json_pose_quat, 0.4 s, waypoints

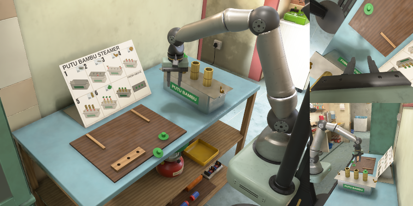R 514 89 181, 0 -1 -100, 70 72 0, 36. Camera -256 1012 896, 57 -59 -57, -71 -70 2
{"arm": {"position": [0.514, 0.089, 0.181], "rotation": [0.002, 0.377, 0.926, -0.002], "gripper": 0.036}}

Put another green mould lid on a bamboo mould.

{"arm": {"position": [0.454, 0.191, 0.107], "rotation": [-0.002, 0.145, 0.989, 0.001]}}
